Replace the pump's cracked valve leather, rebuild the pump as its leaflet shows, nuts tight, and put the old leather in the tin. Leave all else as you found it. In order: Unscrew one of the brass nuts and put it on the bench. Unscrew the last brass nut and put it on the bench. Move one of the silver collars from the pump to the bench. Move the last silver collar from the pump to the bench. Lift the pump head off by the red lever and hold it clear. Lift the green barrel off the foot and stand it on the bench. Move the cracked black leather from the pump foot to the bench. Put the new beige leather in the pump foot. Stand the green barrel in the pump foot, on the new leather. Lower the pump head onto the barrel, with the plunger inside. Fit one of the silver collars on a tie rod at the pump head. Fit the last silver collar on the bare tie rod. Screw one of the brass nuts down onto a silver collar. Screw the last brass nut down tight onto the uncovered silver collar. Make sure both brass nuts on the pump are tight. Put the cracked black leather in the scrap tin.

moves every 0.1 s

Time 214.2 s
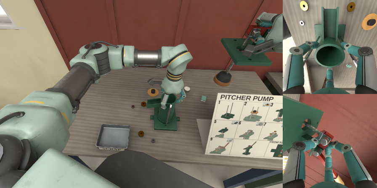C549 R583540349510524597502403524013t500467648i503498643m493498642e624566259 L531628352500600500455500589064t500540646i535480646m466480646e460567344 E526548

L497468498
L487472498
L473480499
L458486503
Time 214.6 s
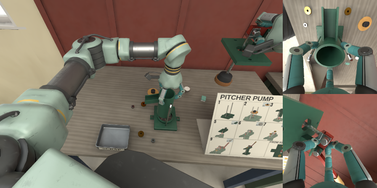C549 R583540349510523597502403523013t500467648i503498643m493498642e623566260 L526621352501600500455500589064t500540646i535480646m466480646e456562345 E526548

L447492508
R497493497 L444497518
L446501527500500501500
L451505535
